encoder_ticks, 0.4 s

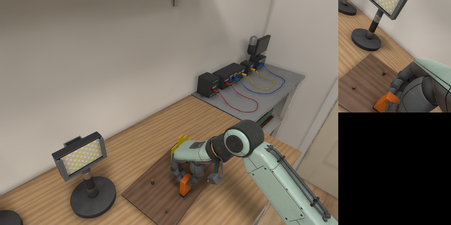R joints 16 -4 121 8 -81 -12, 520 -81 86, 0 0 -100, 100 -5 0, 14, tips 20 40 149, 30 73 150, 8 72 150, -13 49 71. Torso joints 769. Base. Camera 336 297 641, 45 -67 -59, -82 -58 3
2235,2001,3425,2141,1127,1907,14,20,40,149,30,73,150,8,72,150,-13,49,71,769,0,0,2048

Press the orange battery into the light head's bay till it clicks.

2227,2015,3452,2135,1088,1920,0,24,72,136,28,58,144,7,55,142,-13,51,68,769,0,0,2048
